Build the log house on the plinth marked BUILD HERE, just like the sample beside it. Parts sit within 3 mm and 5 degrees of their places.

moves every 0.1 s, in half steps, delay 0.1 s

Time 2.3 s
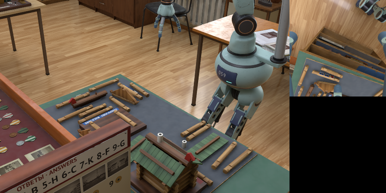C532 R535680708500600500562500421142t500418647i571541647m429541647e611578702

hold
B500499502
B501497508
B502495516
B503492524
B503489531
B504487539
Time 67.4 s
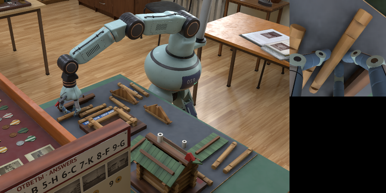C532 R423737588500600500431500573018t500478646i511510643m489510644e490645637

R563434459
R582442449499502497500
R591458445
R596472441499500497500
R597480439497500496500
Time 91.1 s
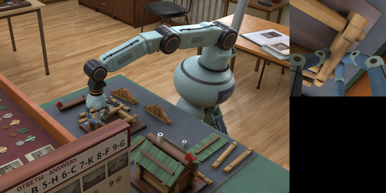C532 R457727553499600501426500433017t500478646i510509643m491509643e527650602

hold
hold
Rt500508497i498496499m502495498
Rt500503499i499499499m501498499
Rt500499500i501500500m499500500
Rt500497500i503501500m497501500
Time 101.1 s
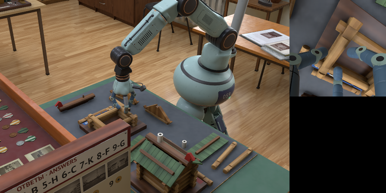C532 R487719574504600504430506429039t500472646i523514646m477514647e546608609

R585480453498458499500
R607490442498448499500
R615498440498446499500
R614504441496446498500
R611508442496446498500
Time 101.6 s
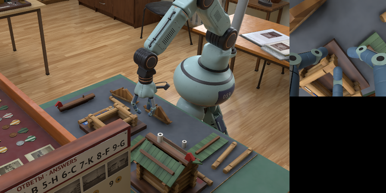C532 R515717560503600503470504405039t500472646i524514646m477514647e563600603

R612512441496446498500
R612514441496448498500
R612516441498448499500
R611516442498448499500
R610518441496448498500
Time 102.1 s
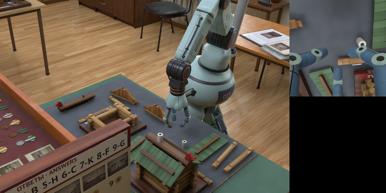C532 R546721543502600503521502402039t500472646i524514647m477514647e580600595

R610520441496448498500
R611522442497450501500
R610524444497452501500
R609526443498452499500
R603528445498454499500
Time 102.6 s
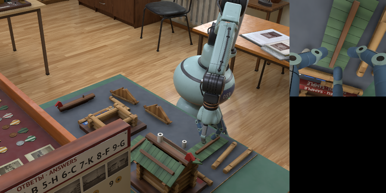C532 R576727527500600502563501423039t500472646i524514647m477514647e594605587

R589530453498462499500
R561526467498474499500
R535520482498486499500
R513510493498494499500
hold
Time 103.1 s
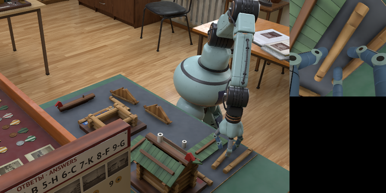C532 R591733520500600501579501439039t500472646i524514647m477514647e601612582

hold
hold
R500500500
hold
R500508500
R498518499
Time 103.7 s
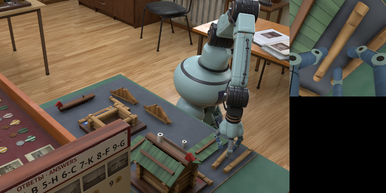C532 R591734520500600501579500439039t500472646i524514647m477514647e601612582

R498522499
R500522500
R500518500
R500512500
R499508502
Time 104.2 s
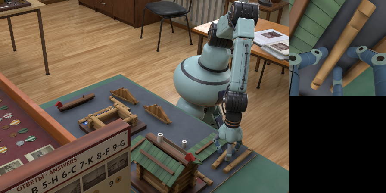C532 R591739519500600501579500439039t500472646i524514647m477514647e601615579

hold
R500502500
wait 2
Rt500504500i496498500m504497500
hold
Rt500504500i496498500m505497500
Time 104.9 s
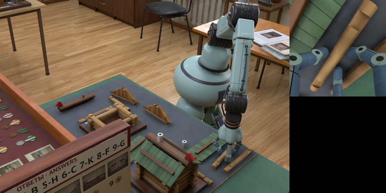C532 R591740520500600501579500439034t500475646i522512647m479512647e601615579

Rt500504500i496498500m504498500
Rt500504500i496498500
Rt500501500i499499499m502499499
Rt500503498i495496497m506496497
Rt500507496i491494495m510493494
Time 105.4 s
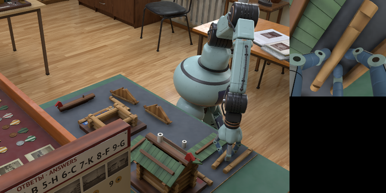C532 R591740520500600501579500439026t500477646i518511646m483511646e601615579

R498498499t500509496i490493495m511493494
R492480502i493494497m507494497
R484456505501502503500i494495497m506494497
R464430512t500509497
R439416519500502500500i496495498
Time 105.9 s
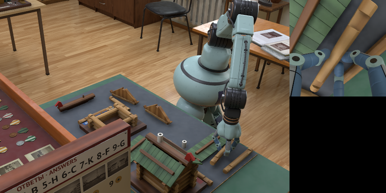C532 R587731521499600501579501438017t500477646i511509643m490509644e599610583

R419418527501504498500
R409428530502506501500
R399438531504506502500
R396448532504504502500
R390458534502504501500
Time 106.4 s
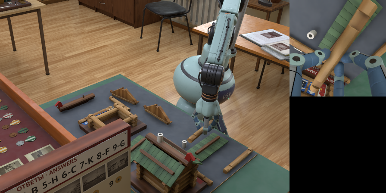C532 R561712529499600502576502435017t500477646i510509644m490509644e589599593

R385466535502506501500
R387476536501506503500
R386484538501506503500
R384492537503506504500
R384502537504506502500
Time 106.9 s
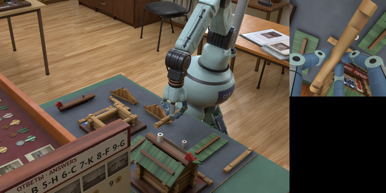C532 R529705539498600503572503431017t500477646i510509644m490509644e574599598

R384508537502506501500
R384516537501506503500
R387524536501504503500
R389532537501504503500
R394542536501504503500
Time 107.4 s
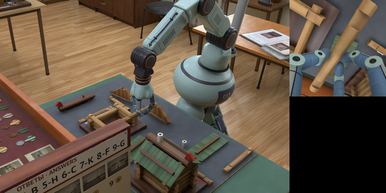C532 R497711549498600504568504427017t500477646i510509644m490509644e556609599

R406550531501504503500
R433546523501504503500
R461538513
R484522505
hold
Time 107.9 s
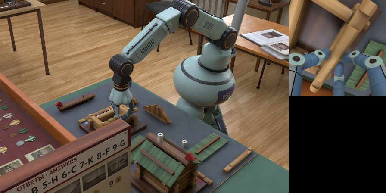C532 R481721555497600505567505426017t500477646i510509644m490509644e544620599

R500500500
hold
hold
R503504499502500501500
R505508498504500502500
R505510498504500502500
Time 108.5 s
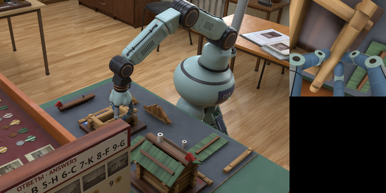C532 R482722555496600506567507426017t500477646i510509644m490509644e545620599

R503510499
R500510500
R500508500
R500506500
R500506500
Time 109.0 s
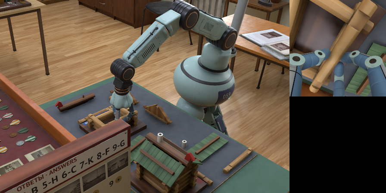C532 R482725555496600507566508426017t500477646i510509644m490509643e544622598

hold
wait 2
R498502499501498498500
R498502499501496498500
R498502499
hold
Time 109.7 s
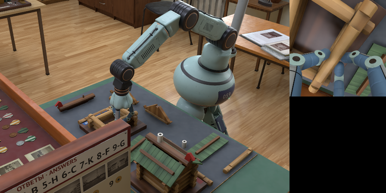C532 R482725554496600507568508427016t500477646i510509644m491509643e544622598

hold
Rt500507497i498496498m503496498
Rt500503499i499498499m501498499
Rt500499500i501500500m499500500
Rt500497500i503501500m497501500
Rt500495500i505502500m495502500
Rt500494500i511505502m488505502
Rt500497500i511504502
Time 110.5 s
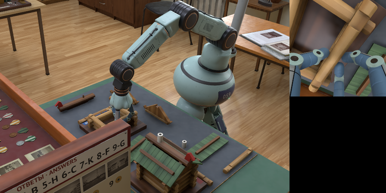C532 R482725554496600507568508427024t500473646i513511644m487510643e544622598

Rt500501500i508503502m491503502
R500498500t500502500i505501502m495501502
R500480500t500501500
R503456499499502502500
R521440486497516501500m499500500
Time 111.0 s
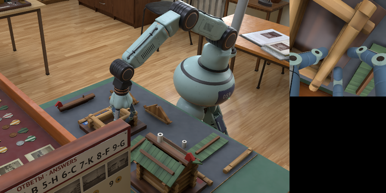C532 R482722554496600507568508427040t500472646i524514647m476514647e545620599

R545436472497534501500
R570446459496554503500
R588464448494570503500
R596484445492576502500
R599500445492578502500
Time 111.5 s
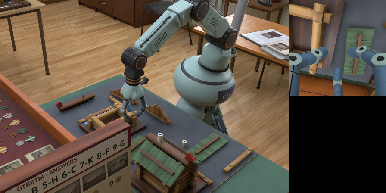C532 R499709544496600504528505404040t500472646i524514647m476514646e559609597

R597516444491578500500
R598528442491578500500
R597542444492576498500
R593556446492572498500
R583568452494564499500
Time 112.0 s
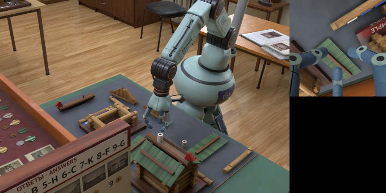C532 R526716529496600500456498410040t500472646i524514647m476514646e571610589

R572578460494554499500
R549568472494536499500
R527550485496520498500
R510528494
hold
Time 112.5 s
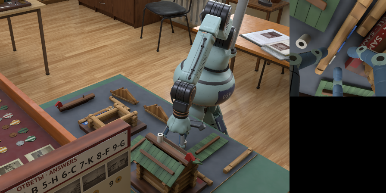C532 R540733521496600498427495432040t500472646i524514647m476514646e575617582

hold
hold
R499508502
R498518504
R499522502
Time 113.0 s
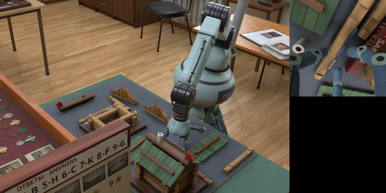C532 R540735521496600497427495432040t500472646i524514647m476514646e575618582

R500522500500502500500
R500516500
R500512500500500500500
R500508500
R500504500
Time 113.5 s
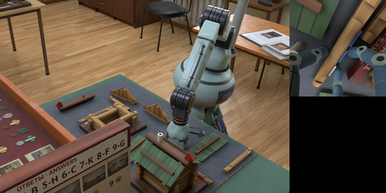C532 R540739521496600497427495432040t500472646i524514647m476514646e574621580

R500502500
hold
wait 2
Rt500505500i495497500m504498500
hold
Rt500505500i495497500m504498500
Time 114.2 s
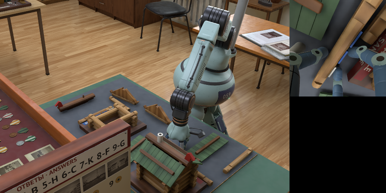C532 R540740521496600497427495432036t500474646i522513647m477513646e574621580

Rt500505500i496498500m504498500
Rt500501500i498499499m501499500
Rt500504498i494496497m505496498
Rt500508496i490493494m509494495
Rt500510495i489492494m511493494
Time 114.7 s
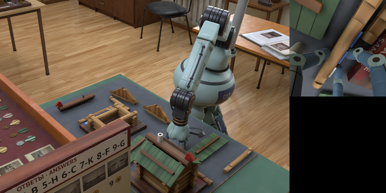C532 R540740521496600497427495432027t500477647i517511646m482511646e574621580

R500488504i493493496m507494496
R502468513500502500500t500511496i496493498m504494498
R500448537500512500500t500510497i494493497m505494498
R493434567499524497500
R482432588499534497500
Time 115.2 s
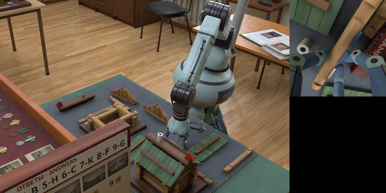C532 R540731527496600497423495437020t500477647i512510644m487510644e576610587

R468442596499542497500
R451452598500548496500
R437460598501552494500
R427468592501556494500
R417474585500558496500
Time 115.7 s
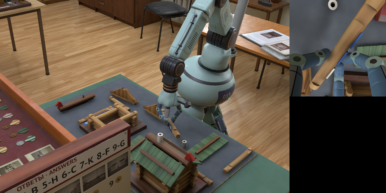C532 R528717553499600497403498476018t500477647i510510644m490509643e571596603

R409480578500560496500
R402486572500560496500
R395492563502558496500
R392498552502556496500
R387506543502556496500
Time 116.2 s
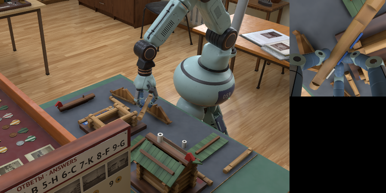C532 R501713573502600496405503532018t500477647i510510644m490509643e556598612

R386512533502552496500
R386518522502548496500
R390526509502542496500
R410530499501532498500
R442530493500518500500
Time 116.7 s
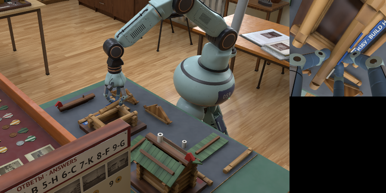C532 R471718579505600497429506570018t500477647i510510644m490509643e535616614

R470520493501508503500
R489508494
R499502497499500502500
hold
hold
